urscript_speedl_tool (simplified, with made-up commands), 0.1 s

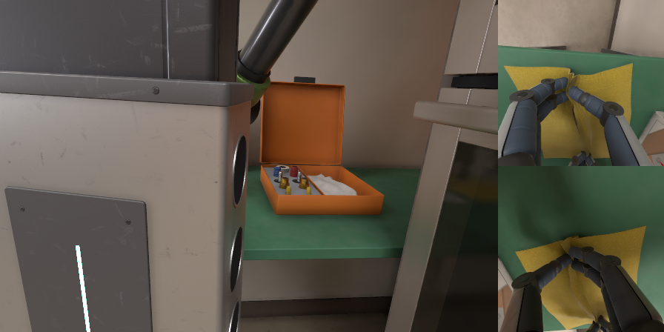R -273 327 932, 1 100 -2, 11 -2 -99, 0, tips 0 -22 143, 12 -9 142, -12 -8 142. L -456 326 904, 0 100 -1, -8 1 100, 0, tips 0 -9 140, 12 -26 145, -12 -24 145. Base. Camera 343, 1 27 96, 100 -5 0

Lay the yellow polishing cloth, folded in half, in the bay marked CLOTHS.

right: speedl(in_tool([0.002, -0.001, -0.052, 0.00, 0.00, 0.00]), a=5)
right: rq_move(255)
right: set_thumb([0.000, 0.000, 0.000])
right: set_index([0.000, 0.000, 0.000])
right: set_middle([0.000, 0.000, 0.000])
left: speedl(in_tool([0.001, 0.000, -0.050, 0.00, 0.00, 0.00]), a=5)
left: rq_move(255)
left: set_thumb([0.000, 0.000, 0.000])
left: set_index([0.000, 0.000, 0.000])
left: set_middle([0.000, 0.000, 0.000])
set_base([0.000, 0.000, 0.00])
